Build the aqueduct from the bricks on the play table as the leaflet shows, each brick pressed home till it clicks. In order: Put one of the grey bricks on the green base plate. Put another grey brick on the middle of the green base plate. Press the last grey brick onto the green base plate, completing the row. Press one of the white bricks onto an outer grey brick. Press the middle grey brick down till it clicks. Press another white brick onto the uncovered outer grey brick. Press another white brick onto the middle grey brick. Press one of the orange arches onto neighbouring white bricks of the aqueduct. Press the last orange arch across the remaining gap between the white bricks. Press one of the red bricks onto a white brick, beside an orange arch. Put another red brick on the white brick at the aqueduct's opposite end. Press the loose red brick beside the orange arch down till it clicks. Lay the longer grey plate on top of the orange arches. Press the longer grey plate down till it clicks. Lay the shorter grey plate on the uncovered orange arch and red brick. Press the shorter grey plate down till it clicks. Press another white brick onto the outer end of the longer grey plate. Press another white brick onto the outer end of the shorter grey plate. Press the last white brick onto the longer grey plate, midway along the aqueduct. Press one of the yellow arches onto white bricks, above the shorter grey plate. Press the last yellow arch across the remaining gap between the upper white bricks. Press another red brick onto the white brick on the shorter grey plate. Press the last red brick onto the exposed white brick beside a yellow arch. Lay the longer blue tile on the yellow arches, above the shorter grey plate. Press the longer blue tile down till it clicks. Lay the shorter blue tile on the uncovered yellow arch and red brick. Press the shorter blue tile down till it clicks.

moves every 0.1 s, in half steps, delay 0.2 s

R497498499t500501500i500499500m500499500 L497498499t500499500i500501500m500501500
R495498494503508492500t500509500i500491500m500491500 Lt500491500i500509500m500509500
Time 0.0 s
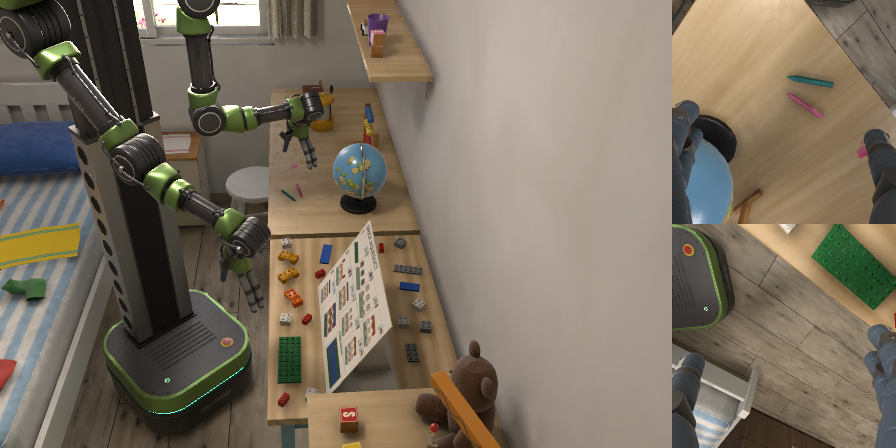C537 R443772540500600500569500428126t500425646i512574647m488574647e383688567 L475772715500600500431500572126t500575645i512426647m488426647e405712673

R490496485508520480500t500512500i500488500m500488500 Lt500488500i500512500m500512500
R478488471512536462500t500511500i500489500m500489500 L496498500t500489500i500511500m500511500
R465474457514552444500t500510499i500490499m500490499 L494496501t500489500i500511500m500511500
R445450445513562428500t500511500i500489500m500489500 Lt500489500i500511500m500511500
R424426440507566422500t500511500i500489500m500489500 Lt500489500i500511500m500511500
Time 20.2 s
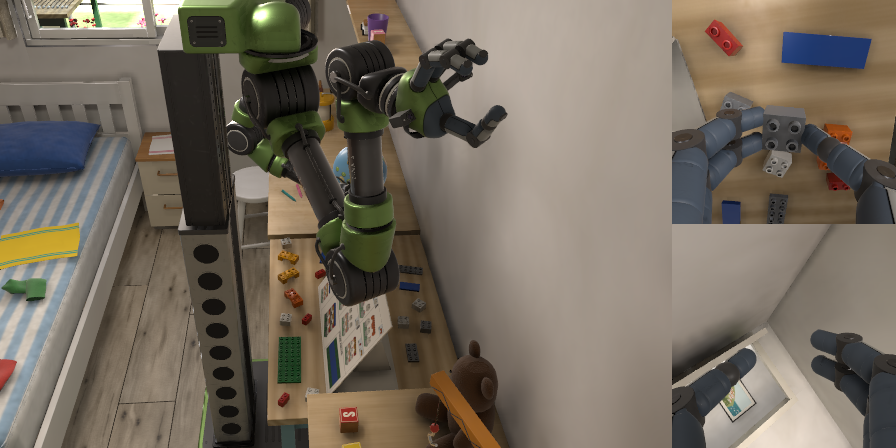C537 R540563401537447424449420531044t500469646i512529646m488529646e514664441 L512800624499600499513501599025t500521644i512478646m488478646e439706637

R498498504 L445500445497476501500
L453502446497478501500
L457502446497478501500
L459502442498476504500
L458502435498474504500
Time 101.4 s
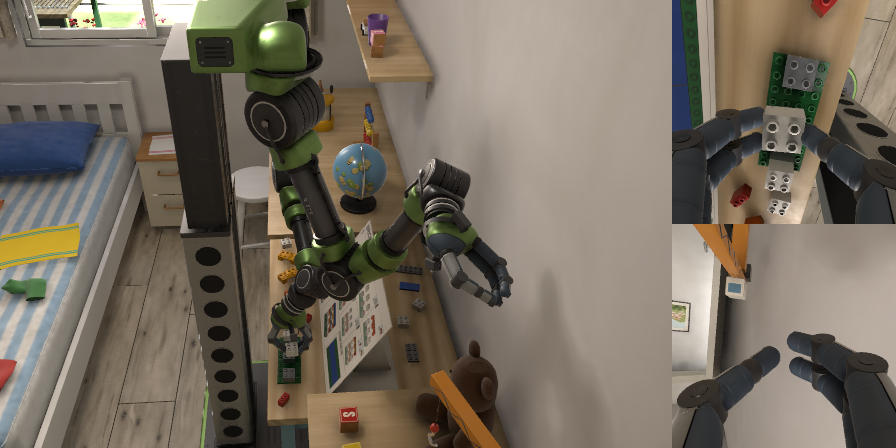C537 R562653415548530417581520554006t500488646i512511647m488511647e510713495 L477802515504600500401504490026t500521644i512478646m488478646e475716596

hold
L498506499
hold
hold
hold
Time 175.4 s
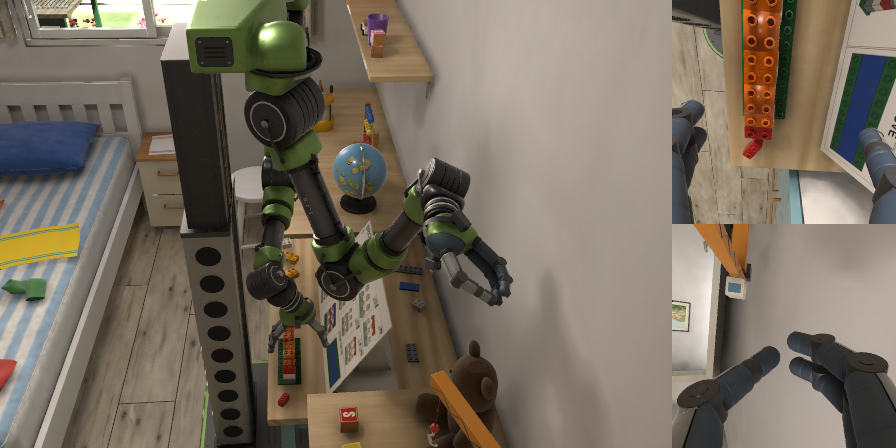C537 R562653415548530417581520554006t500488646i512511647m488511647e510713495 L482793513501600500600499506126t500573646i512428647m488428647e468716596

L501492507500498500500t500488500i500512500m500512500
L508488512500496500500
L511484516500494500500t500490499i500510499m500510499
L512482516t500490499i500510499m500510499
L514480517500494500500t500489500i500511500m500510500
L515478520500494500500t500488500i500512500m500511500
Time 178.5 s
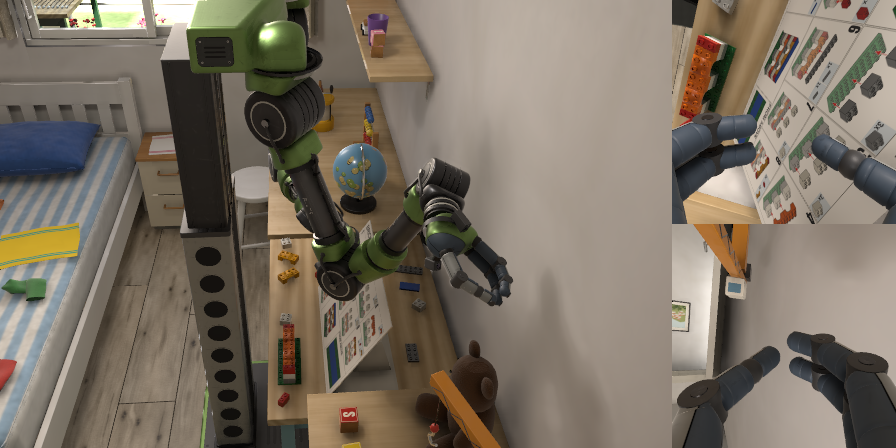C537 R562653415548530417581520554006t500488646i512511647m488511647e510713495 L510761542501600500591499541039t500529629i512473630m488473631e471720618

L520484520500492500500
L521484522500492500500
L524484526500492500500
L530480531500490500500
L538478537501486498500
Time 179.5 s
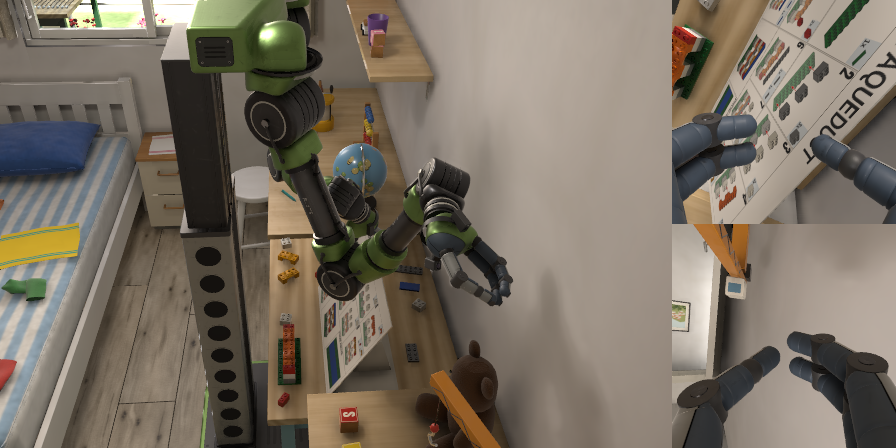C537 R562653415548530417581520554006t500488646i512511647m488511647e510713495 L524753554501600500584499555039t500529629i512473630m488473631e471720619

L560490557501478498500
L559496559501476498500
L557502558501478498500
L552510556501478498500
L549516552501480498500
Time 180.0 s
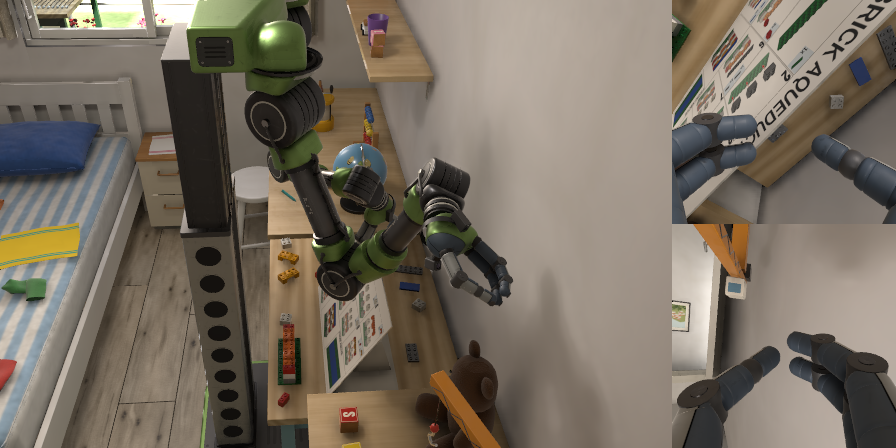C537 R562653415548530417581520554006t500488646i512511647m488511647e510713495 L536750565501600500575499566039t500529629i512473630m488473631e472720619

L545522551500480500500
L542526549500482500500
L537532549500482500500
L535538550501482498500
L534546552501480498500
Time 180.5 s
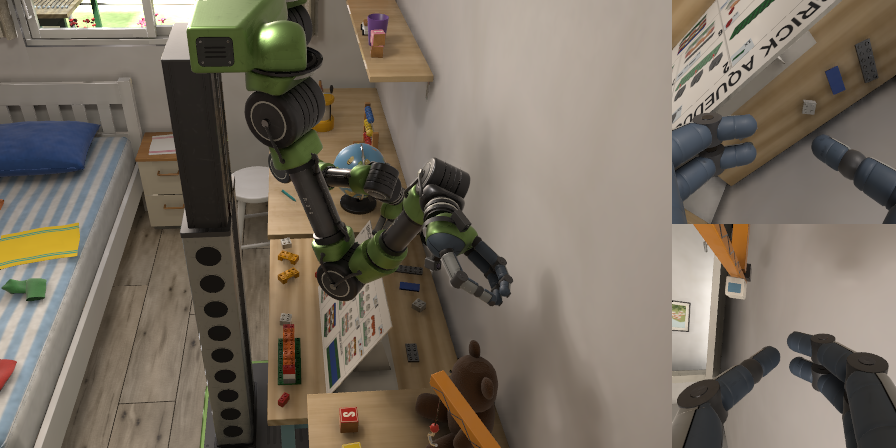C537 R562653415548530417581520554006t500488646i512511647m488511647e510713495 L546754575501600500564499577039t500529629i512473630m488473631e474720619

L532554556501480498500
L532566560501478498500
L533576565502476501500
L533582565500476500500
L531582564501478498500
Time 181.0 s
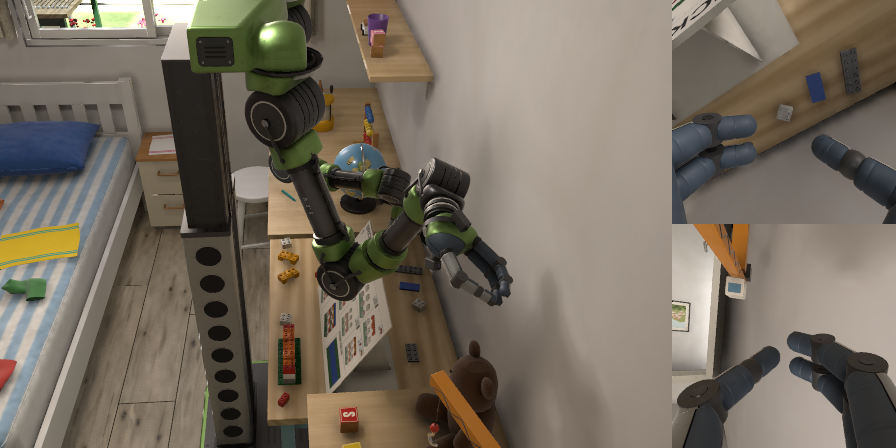C537 R562653415548530417581520554006t500488646i512511647m488511647e510713495 L554764586501600501553499585039t500529629i512473630m488473631e474720620

L526584564501478498500
L524588565501478498500
L525600572501476498500
L529612578501474498500
L528618580500472500500
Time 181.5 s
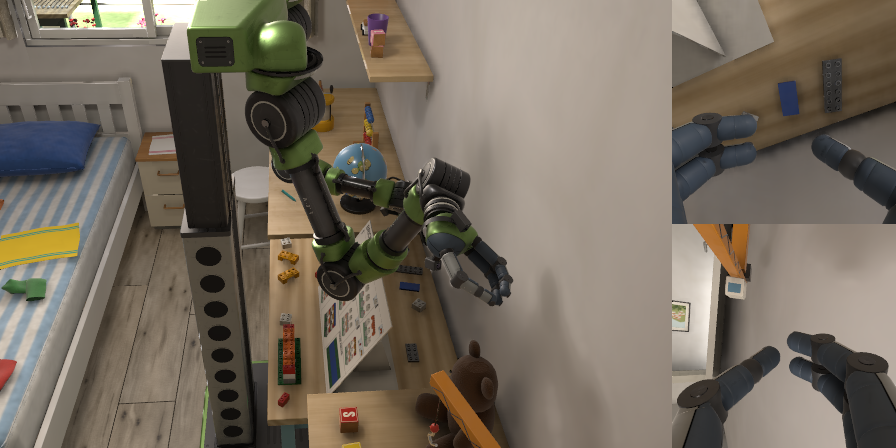C537 R562653416548530417581520554006t500488646i512511647m488511647e510713495 L560781599501600501539498592039t500529629i512473630m488473631e476720620

L527616578500474500500
L520600564500478500500
L514582548501484498500
L507558529
L501540518
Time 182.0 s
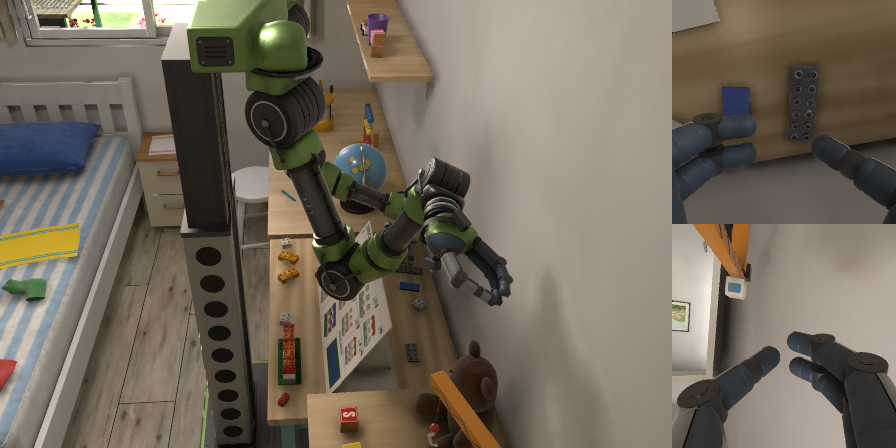C537 R563653416548530417581520554006t500488646i512511647m488511647e510713495 L566804614500600501521499598039t500529629i512473630m488473631e485719619

L499522508
L498510504
hold
hold
hold
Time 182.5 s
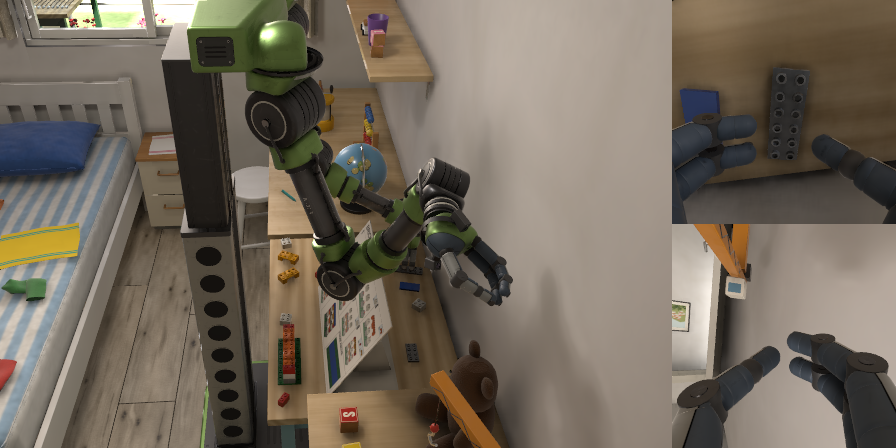C537 R562653416548530417581520554006t500488646i512511647m488511647e510713495 L567813618501600502517498598039t500529629i512473630m488473631e489718618

L501518503500498500500
L503534503
L503546503
L502542501
L500532500
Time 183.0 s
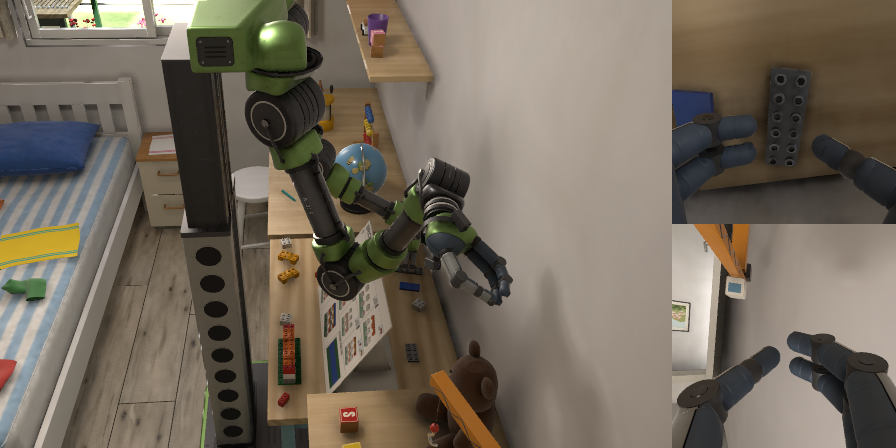C537 R562653416548530417581520554006t500488646i512511647m488511647e510713495 L568815618501600502517498599039t500529629i512473630m488473631e491717618

L499520502
L497510501
hold
hold
Lt500496500i500504500m500504500
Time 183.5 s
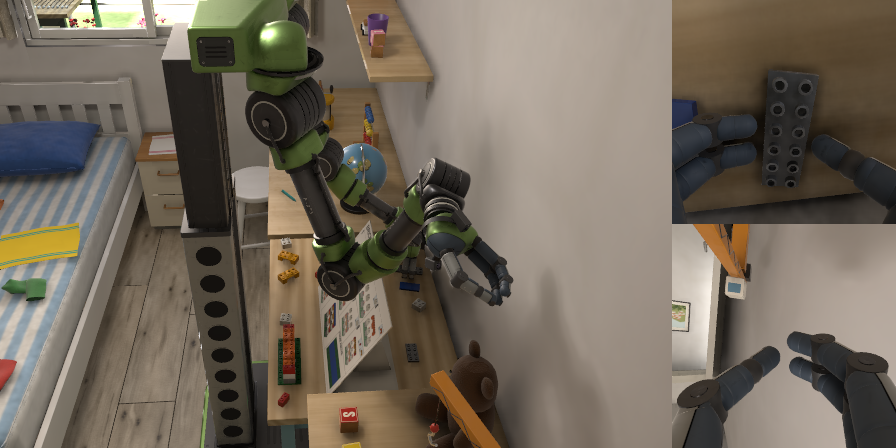C537 R563653416548530417581520554006t500488646i512511647m488511647e510713495 L568822618500600502516498599039t500529629i512473630m488473631e497716616

Lt500495500i500505500m500505500
Lt500495500i500505500m500505500
Lt500495500i500505500m500505500
Lt500495500i500505500m500505500
Lt500495500i500505500m500505500
Lt500499500i500501500m500501500
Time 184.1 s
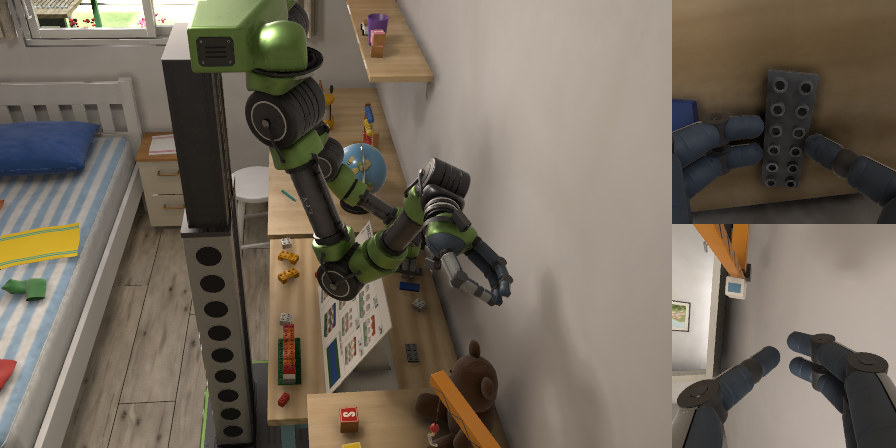C537 R562653416548530417581520554006t500488646i512511647m488511647e510713495 L568822618500600502516498599029t500524629i512477630m488478631e497716616

Lt500498499i500501499m500502499
Lt500497498i500502498m500502498
Li500502499
Lt500497498i500503499m500503499
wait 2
L499496502t500497499m500503499
L499488502
L499480502
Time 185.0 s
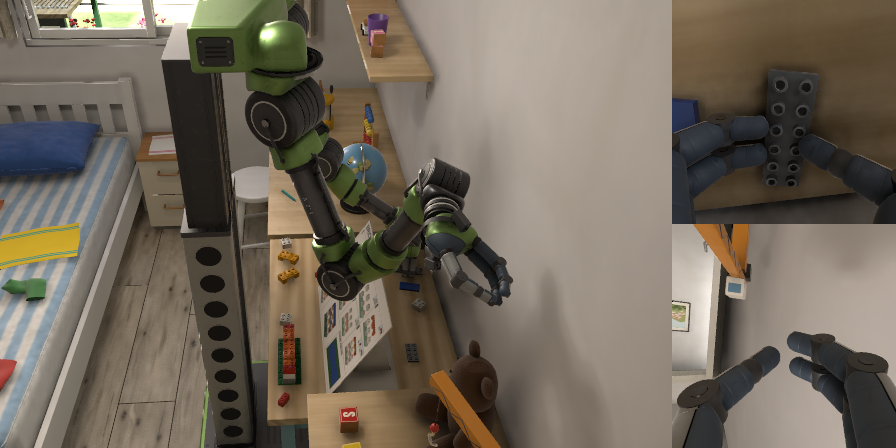C537 R562653415548530417581520554006t500488646i512511647m488511647e510713495 L568822618501600502517498599021t500519628i512481630m488481630e497716616

L497474501
L495470502
L495462502
L485452504500504500500
L473442508500508500500
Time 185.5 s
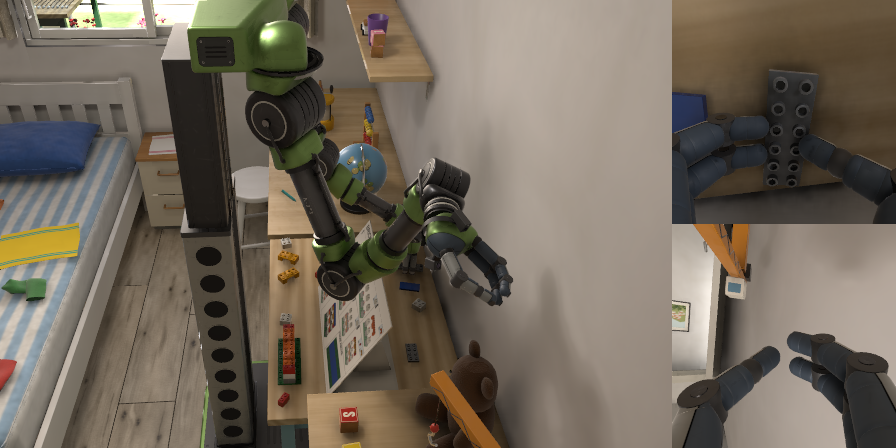C537 R563653416548530417581520554006t500488646i512511647m488511647e510713495 L568818618500600502517498599021t500519628i512481630m488481630e494717617

L456436511500512500500
L442436514500516500500
L434442515500518500500
L432448516502518501500
L434452515502518501500
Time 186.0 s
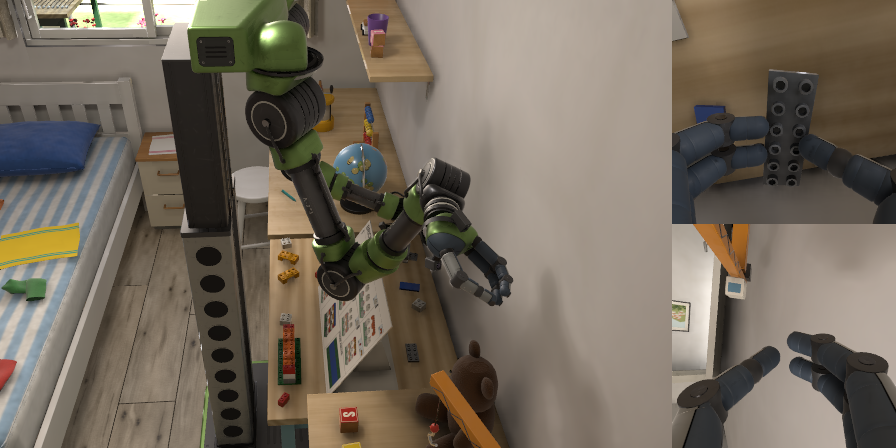C537 R562653416548530417581520554006t500488646i512511647m488511647e510713495 L561806620501600502523498597021t500519628i512481630m488481630e480719620

L435456513500518500500
L436460511500516500500
L437462509500516500500
L433462508500518500500
L425462506500520500500
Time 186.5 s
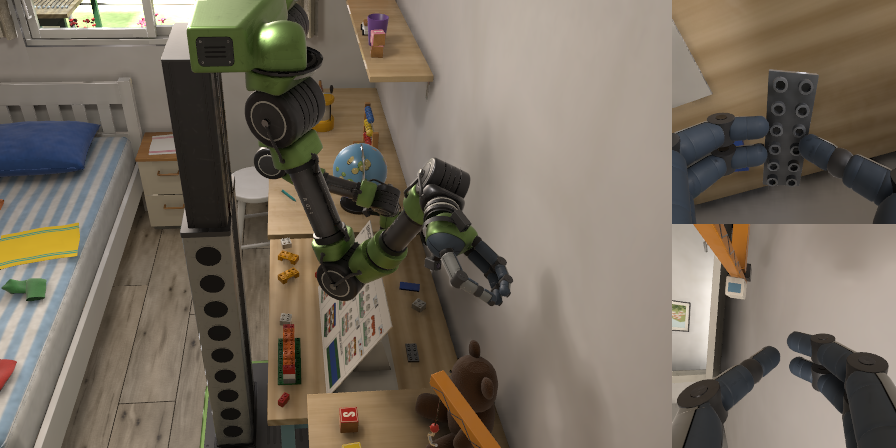C537 R562653416548530417581520554006t500488646i512511647m488511647e510713495 L549797622501600502534498594021t500519628i512481630m488481630e462720625

L415462504500522500500
L410462500500524500500
L414468497500524500500
L422474494500522500500
L422480489500522500500
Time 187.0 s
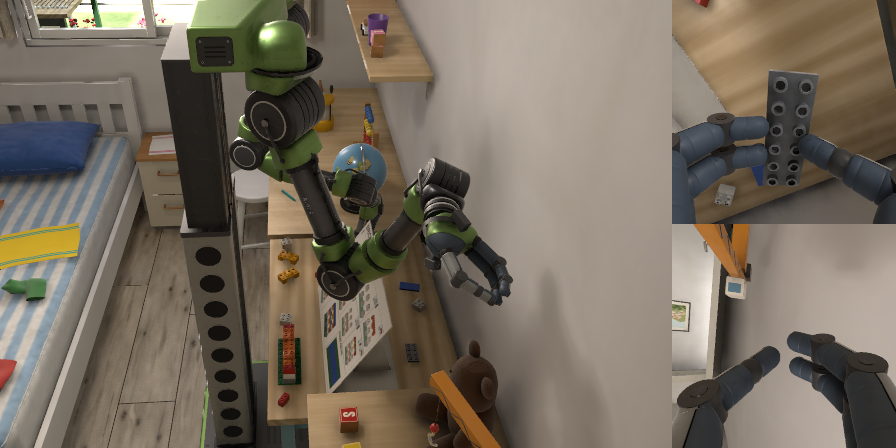C537 R562653416548530417581520554006t500488646i512511647m488511647e510713495 L534790623501600502547497588021t500519628i512481630m488481630e444716631

L419482481500522500500
L411484469500526500500
L406486461500528500500
L415490456498528499500
L428492455498524499500
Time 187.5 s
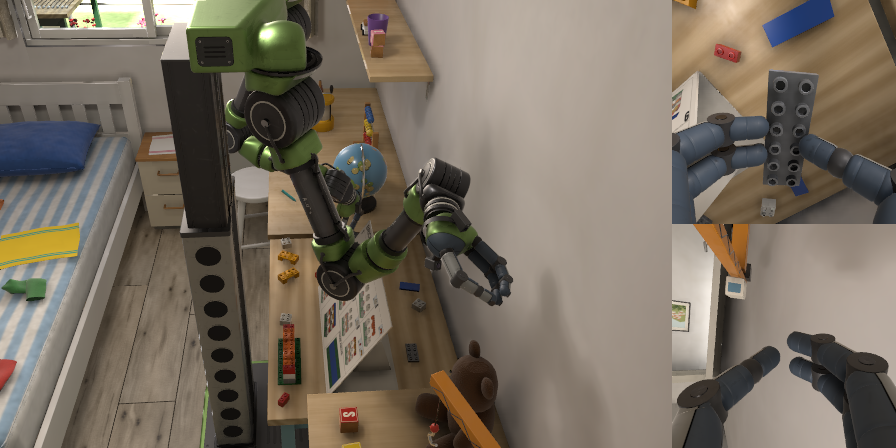C537 R562653416548530417581520554006t500488646i512511647m488511647e510713495 L515785619502600503563497578021t500519628i512481630m488481630e431709643

L442496453497520501500
L449498451499518502500
L453500444499518502500
L453502433500520500500
L448504414500526500500
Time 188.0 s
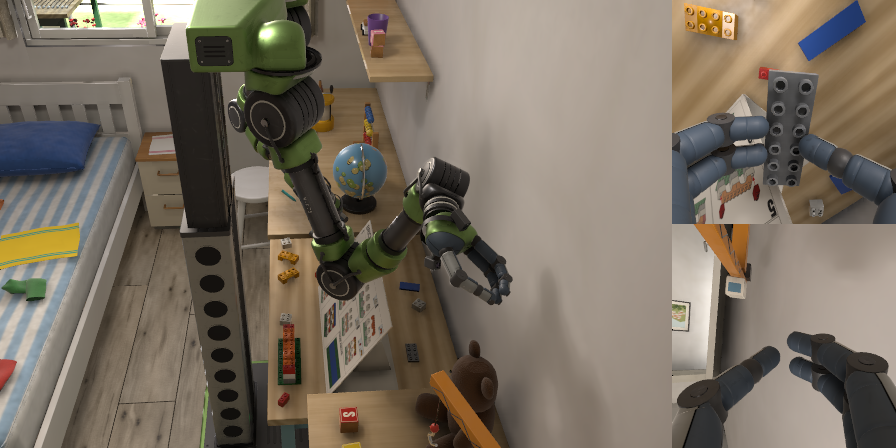C537 R562653416548530417581520554006t500488646i512511647m488511647e510713495 L502783609503600502574497567021t500519628i512481630m488481630e440705664

L445508392500530500500
L441514371499534502500
L441518356499536502500
L444522349499536502500
L450524347500536500500
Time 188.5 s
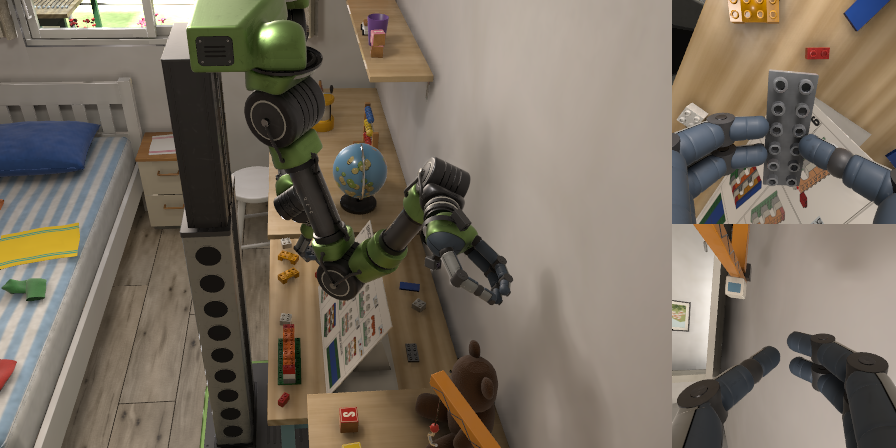C537 R563653416548530417581521554006t500488646i512511647m488511647e510713495 L492785589503600501586496551021t500519628i512481630m488481630e463710665

L454528346500536500500
L457530345500536500500
L457532345500536500500
L455534349500536500500
L459538366498532499500
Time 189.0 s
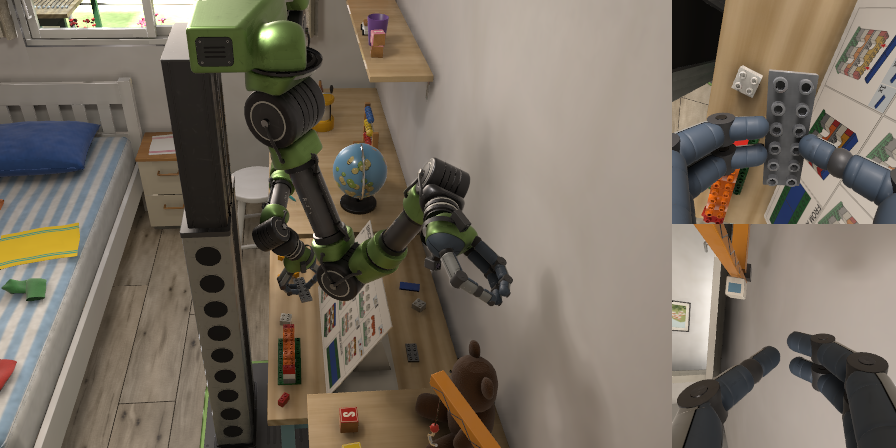C537 R562653416548530417581520554006t500488646i512511647m488511647e510713495 L482791557504600501596496527021t500519628i512481630m488481630e471719639

L462542387497528501500
L471546422497520501500
L482546453
L490532478
L495518491500502500500
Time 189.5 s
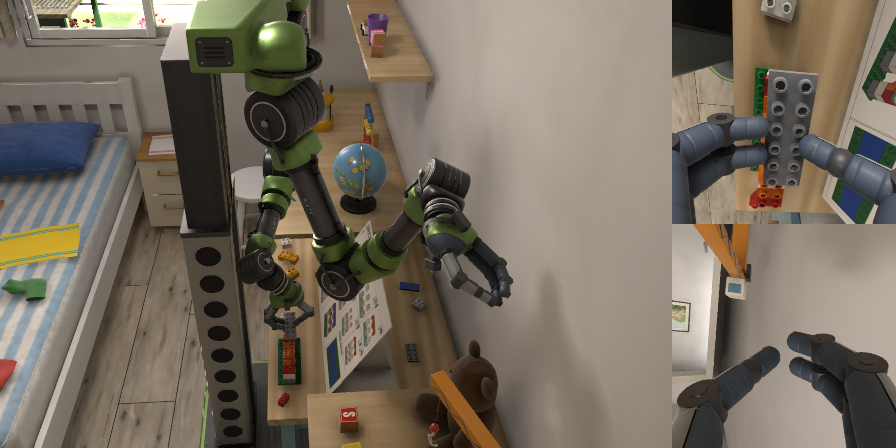C537 R562653415548530417581520554006t500488646i512511647m488511647e510713495 L475800533504600500600496508021t500519628i512481630m488481630e468720614

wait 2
L499498502
hold
L499500502
L497504501
L497508501
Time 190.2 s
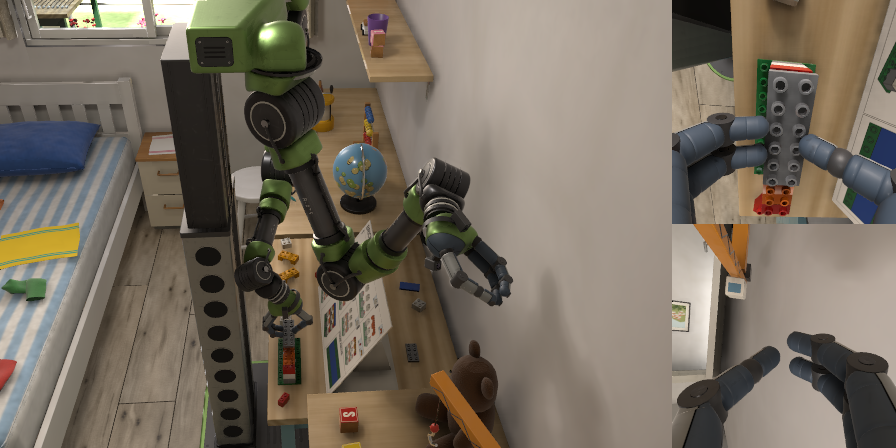C537 R562653415548530417581520554006t500488646i512511647m488511647e510713495 L474803531504600500600496506021t500519628i512481630m488481630e467719610

hold
L499506502500502500500
L499506502
L499508502
L497508501
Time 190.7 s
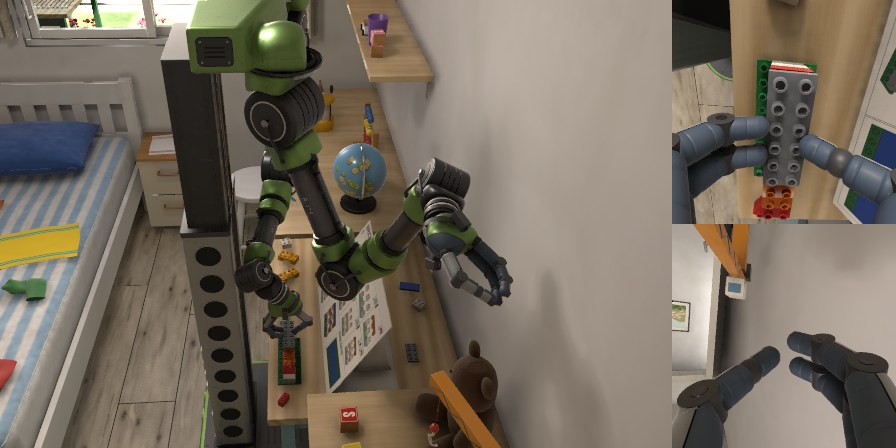C537 R562653415548530417581520554006t500488646i512511647m488511647e510713495 L474804531504600500600496506021t500519628i512481630m488481630e467719609

L497506501
hold
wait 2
L499502502t500492496i500505498m500505498
L499500502i500506498m500506498
Lt500497499i500502500m500502500
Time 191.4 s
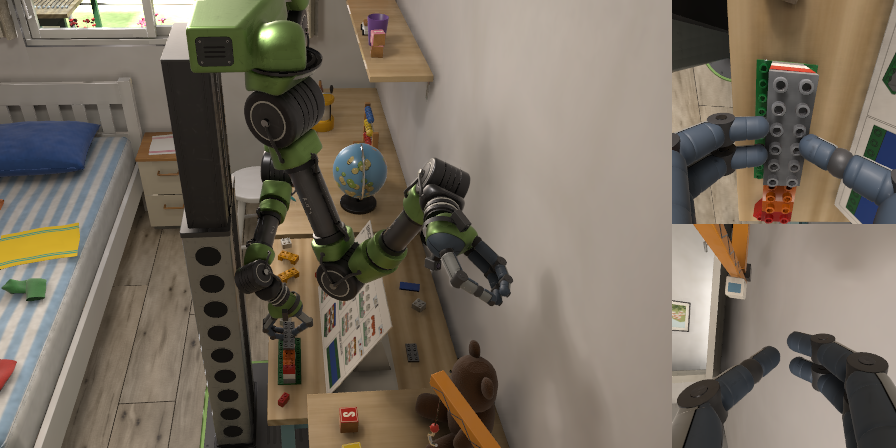C537 R562653416548530417581520554006t500488646i512511647m488511647e510713495 L474805531504600500600496505021t500519628i512481630m488481630e467719609

Lt500501500i500499500m500499500
Lt500503500i500498500m500498500
Lt500504500i500496500m500496500
Lt500505500i500495500m500495500
Lt500505500i500495500m500495500
Lt500504501
L497496501
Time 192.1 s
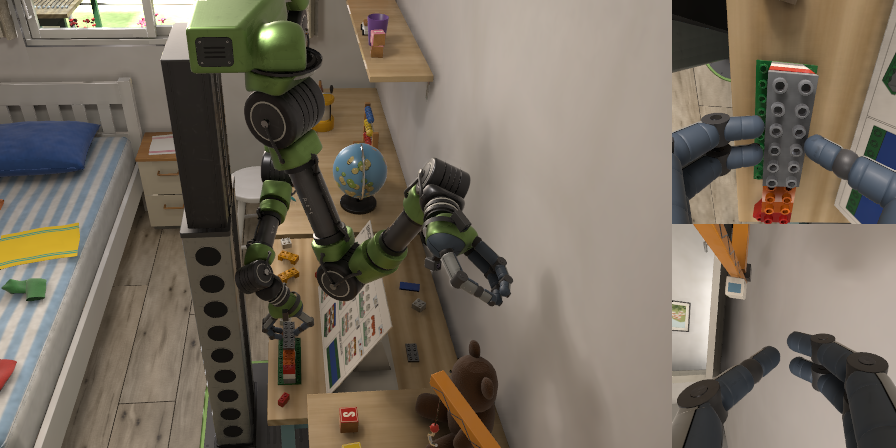C537 R562653415548530417581520554006t500488646i512511647m488511647e510713495 L475805531504600501600496505030t500524628i512477630m488477630e467719609

L497490501
L499482502t500497501i500504501m500504501
L501482503498500504500t500489501i500511501m500511501
L503486503497500507500t500488500i500511500m500511500
L501492503i500508500m500508500
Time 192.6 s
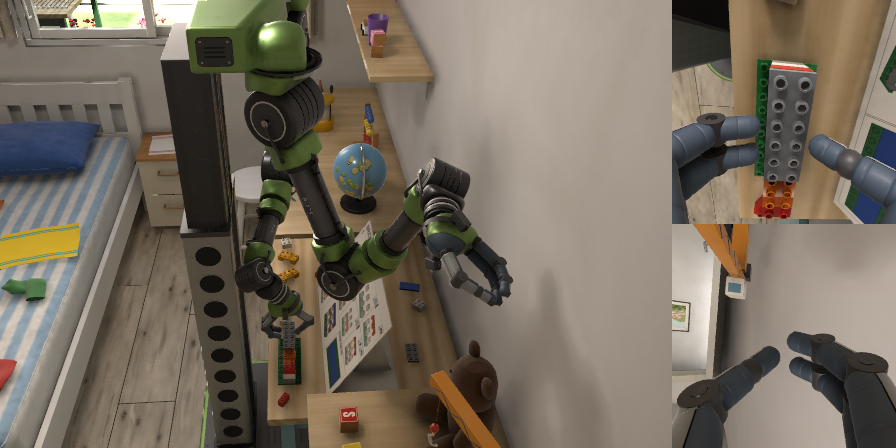C537 R562653415548530417581520554006t500488646i512511647m488511647e510713495 L474804531504600500600496505034t500526629i512475630m488475630e467719609

L501496503t500495497i500504498m500504498
L499498502499500502500t500497500i500503500m500503500
Lt500496499i500503499m500503499
L497502501t500492495i500507497m500507497
L497504501t500499500i500501500m500501500
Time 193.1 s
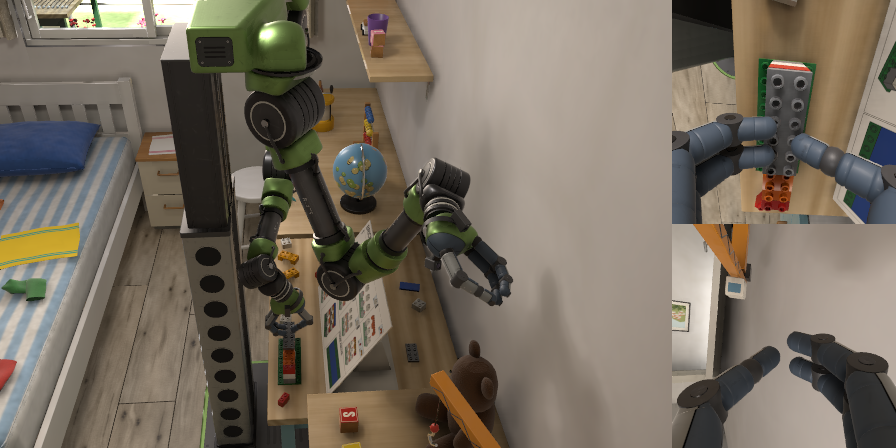C537 R562653416548530417581520554006t500488646i512511647m488511647e510713495 L475802531500600499600500505010t500513628i512487630m488487630e468719612

L497508501t500496498i500504499m500504499
L499510502t500502502i500499501m500499501
L499516502t500503503i500499502m500499502
L499520502i500498502m500498502
L497526503
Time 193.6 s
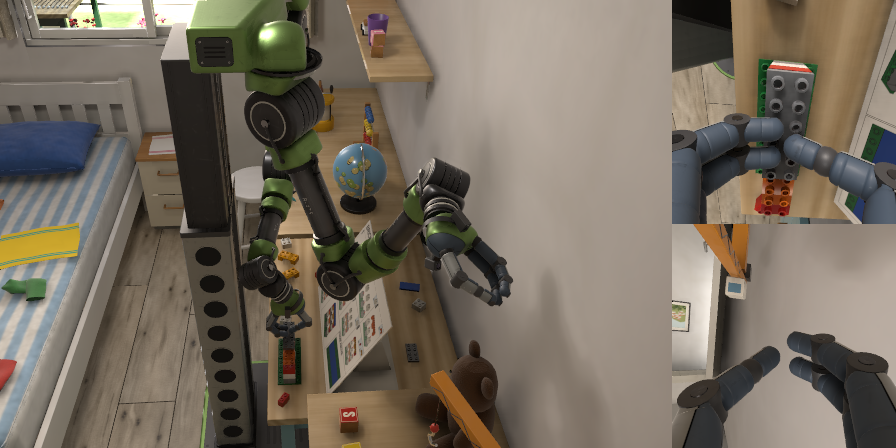C537 R562653415548530417581520554006t500488646i512511647m488511647e510713495 L475803531500600499600500505001t500509627i512491629m488491629e468719611

L498532504
L498538505t500504504i500498502m500498502
L498540505t500505505
Lt500503503i500499502m500499502
Lt500501503i500500502m500501502
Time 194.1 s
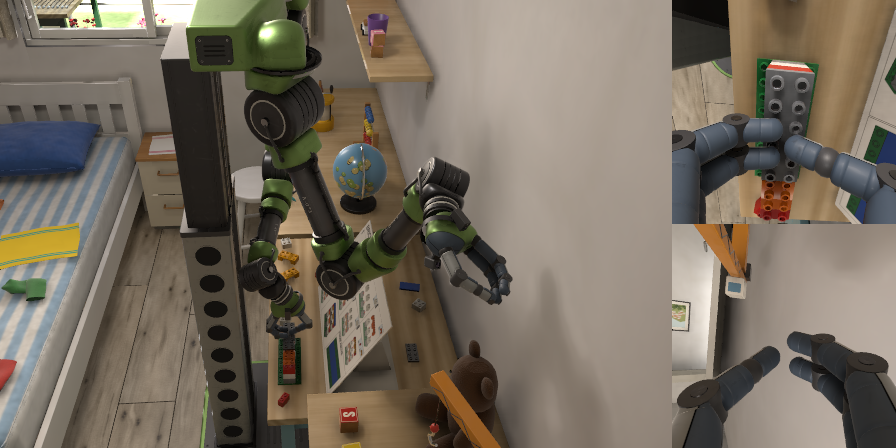C537 R562653416548530417581521554006t500488646i512511647m488511647e510713495 L475805531500600499600500505002t500509626i512491628m488490628e468719610

Lt500498501i500502501m500502501
Lt500496500i500503501m500504500
Lt500498501m500502502
Lt500501502i500499505m500500504
Rt500497501i500503501m500503501
